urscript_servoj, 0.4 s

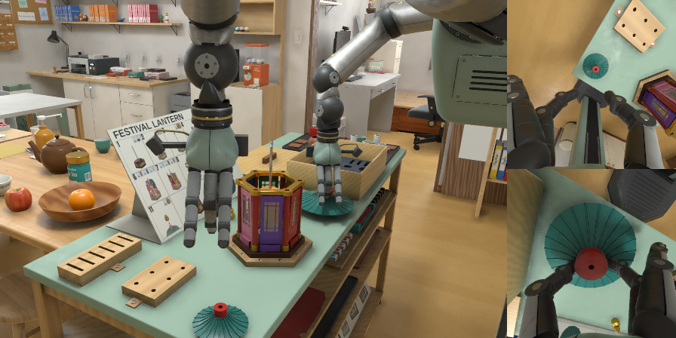R joints 86 52 -122 115 -59 -16 30, 397 -276 863, -2 0 -100, -47 88 1, 39, tips 0 -30 145, 23 90 139, 0 27 146, -23 90 139. L joints 118 57 -130 129 -69 2 -86, 404 295 1023, 0 1 -100, 46 -89 -1, 37, tips 0 28 145, 23 -101 131, 0 -26 147, -23 -101 131. Torso joints 841. Base. Camera 78 792 1310, 43 -84 -33, -89 -46 1
servoj([1.5040, 0.9149, -2.1353, 2.0033, -1.0219, -0.2731, 0.5315]) # right
rq_move(176) # right
set_thumb([0.000, -0.030, 0.145]) # right
set_index([0.023, 0.090, 0.139]) # right
set_middle([0.000, 0.027, 0.146]) # right
set_ring([-0.023, 0.090, 0.139]) # right
servoj([2.0635, 1.0017, -2.2706, 2.2486, -1.2103, 0.0273, -1.5017]) # left
rq_move(181) # left
set_thumb([0.000, 0.028, 0.145]) # left
set_index([0.023, -0.101, 0.131]) # left
set_middle([0.000, -0.026, 0.147]) # left
set_ring([-0.023, -0.101, 0.131]) # left
set_torso([0.841])
set_base([0.000, 0.000, 0.0000])

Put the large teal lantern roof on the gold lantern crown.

servoj([1.6611, 0.8216, -2.0540, 2.0342, -1.1759, -0.1155, 0.6827]) # right
rq_move(207) # right
set_thumb([0.000, -0.014, 0.140]) # right
set_index([0.023, 0.090, 0.140]) # right
set_middle([0.000, 0.003, 0.138]) # right
set_ring([-0.023, 0.087, 0.141]) # right
servoj([2.0628, 0.9998, -2.2760, 2.2466, -1.2049, 0.0246, -1.5029]) # left
set_index([0.023, -0.104, 0.128]) # left
set_middle([0.000, -0.027, 0.147]) # left
set_ring([-0.023, -0.103, 0.129]) # left
set_torso([0.842])
set_base([0.000, 0.000, -0.0003])
